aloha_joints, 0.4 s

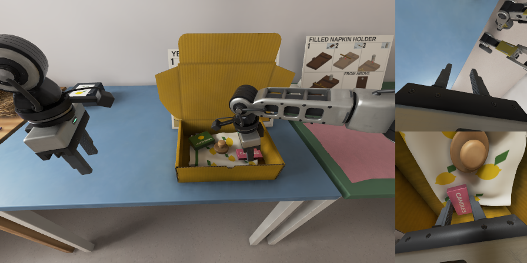R joints 86 27 -101 90 -101 91 -30, 469 -149 27, 2 -26 -96, 100 8 -1, 38. L joints 119 70 -111 130 -79 89 -15, 325 260 152, 0 0 -100, -96 -29 0, 44. Torso joints 359. Base. Head 3 43. Camera 123 4 437, 73 4 -68, 5 -100 0
[2.074, 1.221, -1.939, 2.274, -1.371, 1.547, -0.257, 0.40, 1.507, 0.463, -1.760, 1.567, -1.759, 1.587, -0.524, 0.35, 0.359, 0.000, 0.000, 0.000, 0.050, 0.750]

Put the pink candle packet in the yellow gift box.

[2.075, 1.221, -1.938, 2.274, -1.370, 1.548, -0.257, 0.40, 1.505, 0.463, -1.760, 1.567, -1.761, 1.586, -0.523, 0.52, 0.359, 0.000, 0.000, 0.000, 0.048, 0.750]
